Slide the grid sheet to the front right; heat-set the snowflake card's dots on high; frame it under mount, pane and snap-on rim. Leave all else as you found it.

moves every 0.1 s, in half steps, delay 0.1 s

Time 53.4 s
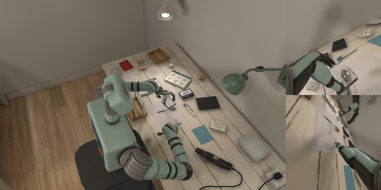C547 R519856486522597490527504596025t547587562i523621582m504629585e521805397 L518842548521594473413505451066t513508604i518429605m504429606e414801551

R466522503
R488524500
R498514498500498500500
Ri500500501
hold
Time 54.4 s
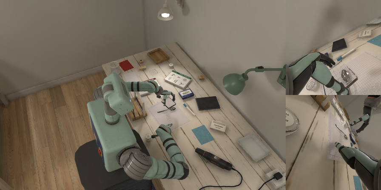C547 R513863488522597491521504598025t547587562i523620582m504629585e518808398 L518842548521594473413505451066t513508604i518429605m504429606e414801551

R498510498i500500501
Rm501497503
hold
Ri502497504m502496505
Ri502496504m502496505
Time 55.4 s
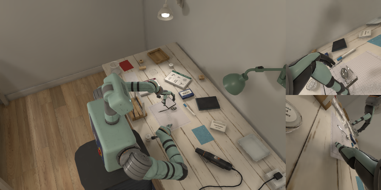C547 R512865488522597494521502598027t547587562i522622579m503630584e517808398 L518842548521594473413505451066t513508604i518429605m504429606e414801551

R500506496m502494507
hold
Rm502494507
Ri502495505m503493507
hold
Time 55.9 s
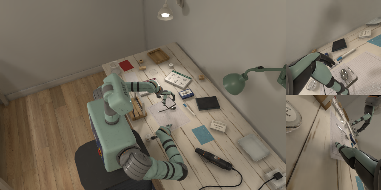C547 R512865488522597494521501598026t547587562i522621580m503630584e517808398 L518842548521594473413505451066t513508604i518429605m504429606e414801551

Ri502495506
R498508494m502493508
Ri501495506
hold
Rm503492508
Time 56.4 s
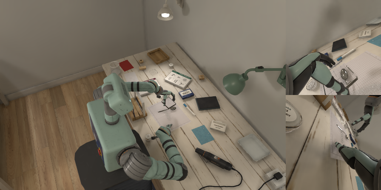C547 R512865488522597495521501598026t547587562i522621580m503630584e517809397 L518842548521594473413505451066t513508604i518429605m504429606e414801551

hold
R498508492492502502500m503492508
R483508475494510502500m503492508
R463508457494518502500i502494506
R454508446494522502500m503491509
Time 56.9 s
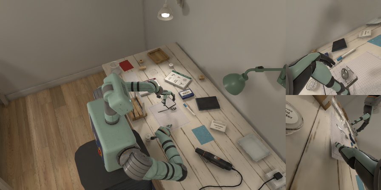C547 R510865486521598494526500596026t547587562i522621581m503630585e514812394 L518842548521594473413505451066t513508604i518429605m504429606e414801551

R456510446494522502500
R471510463492514502500
R489508484
Ri501494506
hold
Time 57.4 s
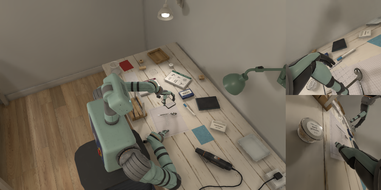C547 R502865478520598492538500592025t547587562i523621581m504629585e508817389 L518842548521594473413505451066t513508604i518429605m504429606e414801551

Ri501494506
Rm502491509
Ri501494507
hold
hold
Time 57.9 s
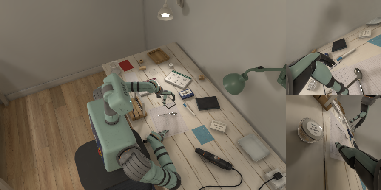C547 R502865478521598492538499592025t547587562i523621581m504629585e508817389 L518842548521594473413505451066t513508604i518429605m504429606e414801551

Ri501495506
Ri501494506
Ri501493507
R500510494i501492507
Ri501494506
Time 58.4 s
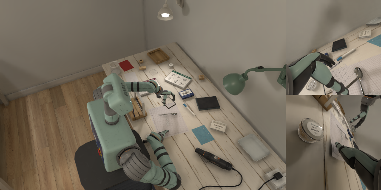C547 R502865478521598492538499592025t547587562i522620582m504629586e508817389 L518842548521594473413505451066t513508604i518429605m504429606e414801551

Ri501495505m503491509
hold
hold
hold
hold
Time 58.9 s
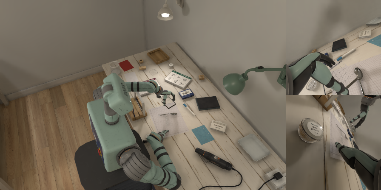C547 R502865478521598492538499592025t547587562i523621581m504629585e508817389 L518842548521594473413505451066t513508604i518429605m504429606e414801551

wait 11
Ri500494506
hold
hold
hold
hold
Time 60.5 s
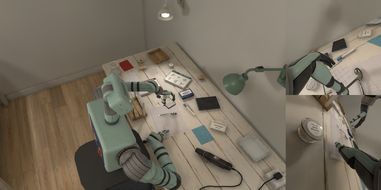C547 R502865478521598492538499592025t547587562i522620581m503629586e508817389 L518842548521594473413505451066t513508604i518429605m504429606e414801551

hold
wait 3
Ri500495506
hold
hold
Ri501496505
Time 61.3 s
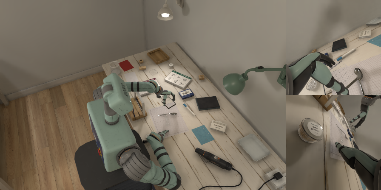C547 R502865478521598492538499593025t547587562i522621582m503629585e508817389 L518842548521594473413506451066t513508604i518429605m504429606e414801551

Rm503490510
Ri501495505
hold
hold
Ri501496504
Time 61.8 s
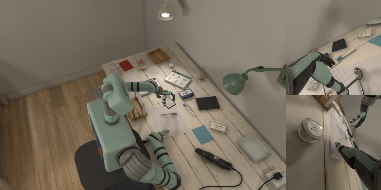C547 R502865478521598492538499593025t547587562i522620582m504629586e508817389 L518842548521594473413505451066t513508604i518429605m504429606e414801551

Ri501495505
Rm504490510
hold
Ri500495505
hold
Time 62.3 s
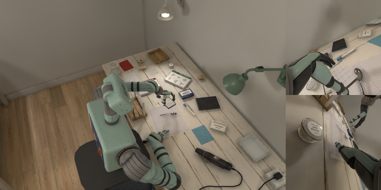C547 R502865478521597492538499592025t547587562i523620582m504629586e508817389 L518842548521594473413505451066t513508604i518429605m504429606e414801551

Rm503490509
hold
hold
hold
Ri500496504
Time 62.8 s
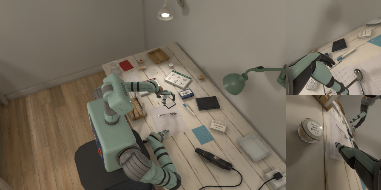C547 R502865478521598492538499593025t547587562i523620582m504629586e508817389 L518842548521594473413505451066t513508604i518429605m504429606e414801551

R500510492
R503510478
R507510462i500495505e513494478
R510508446m503490510
R512508434492500504500
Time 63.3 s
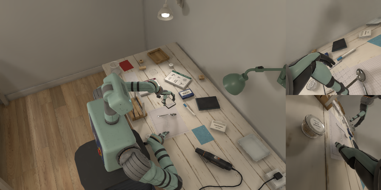C547 R503865471521598492538499593025t547587562i523620581m505629585e510817383 L518842548521594473413505451066t513508604i518429605m504429606e414801551

R514510428492498502500i499494506
R514510428m501490510
R514510428492500504500e516480445
R515510426492500504500m501490511
R515510426i499494506m501489511
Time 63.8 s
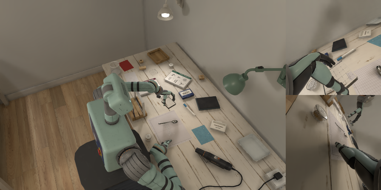C547 R507865454521598493536499593025t547587562i523620581m505630585e514812365 L518842548522594473413505451066t513508604i518429605m504429606e414801551

R514508428492498502500i499494507m501489511
R514508428
R512510430i499495506e510468452
R510510442490500504500i499496505m500490510e509472464
R509510458m500489510e505480478
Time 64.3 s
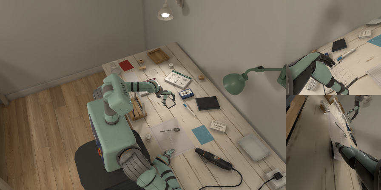C547 R510865437521597493533499594025t547587562i522621582m504629586e515804349 L518842548522594473413505451066t513508604i518429605m504429606e414801551

R505510474i500496505e504490492
Ri500495505m501489510
hold
Rm502489510
hold
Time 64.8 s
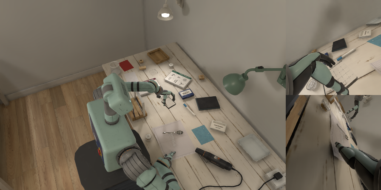C547 R510865435521597493533499594025t547587562i522620582m503628586e515803347 L518842548521594473413505451066t513508604i518429605m504429606e414801551

Ri501496504
Ri501496503
Ri501496503
Ri501496503
Ri501496503m503491509
Ri501496502
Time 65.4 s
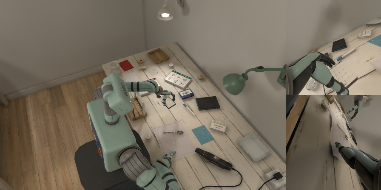C547 R510865435521597493534499594024t547587562i522620582m503628586e515803347 L518842548521594473413505451066t513508604i518429605m504429606e414801551

Ri501497502
Ri502498500
R503510480i501497502
R503508466i501496502
R506508452i500495504
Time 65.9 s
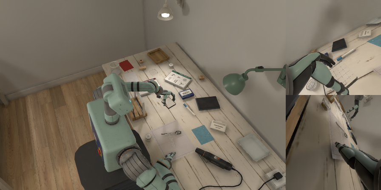C547 R511865432521597493534500594025t547587562i523620580m505630584e514801344 L518842548521594473413505451066t513508604i518429605m504429606e414801551

R508508440i500495504
R512508432494500502500i500497504m501488512
R517508427494498504500i500497505m500488512
R517508427492496504500i500496505e503446460
R514508428492496502500i499494507m500488512e501448466
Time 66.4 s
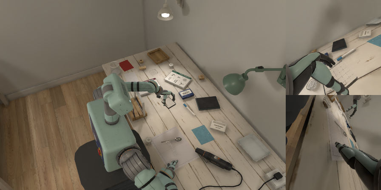C547 R514865416521597493531500595025t547587563i523620580m505630584e512789331 L518842548522594473413506451066t513508604i518429605m504429606e414801551

R510508432492494502500i500496505
R508508434492490504500i500495506m500488512
R506508432492490504500i500496505m501488511
R506508430492490502500i500496505
R508510428492490502500m501487511
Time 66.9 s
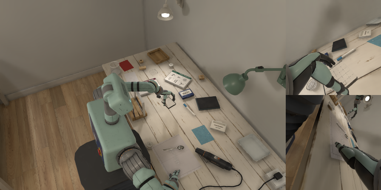C547 R516865399522597495522500598025t547587563i522621581m503629586e509776321 L518842548521594473413505451066t513508604i518429605m504429606e414801550

R508510428494490502500m502488511
R506508440494494502500
R505508456492496502500
R503508472m503488511
Ri501495505
